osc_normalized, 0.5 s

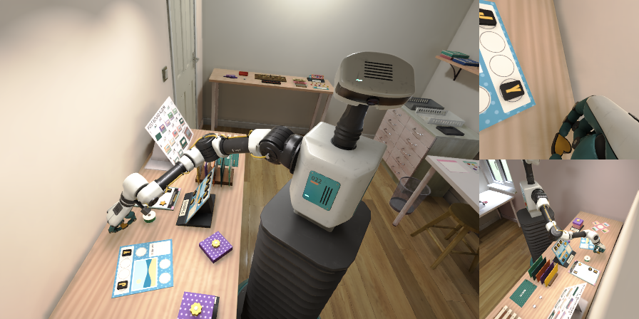R 362 -619 45, -21 -16 -96, 96 -20 -18, 14, tips 17 26 107, 17 65 109, 6 45 63, -10 43 56, -22 42 51. Base. Camera 642 85 888, -68 -45 -59, -60 80 9

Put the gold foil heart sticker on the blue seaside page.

[0.109, 0.126, 0.000, 0.018, -0.020, 0.543, 1.00, 0.000, 0.000, 0.000, 0.000, 0.000, 0.000, 0.000, 0.000, 0.000, 0.000, 0.000, 0.000, 0.000, 0.000, 0.000, 0.000, 0.000, 0.000]
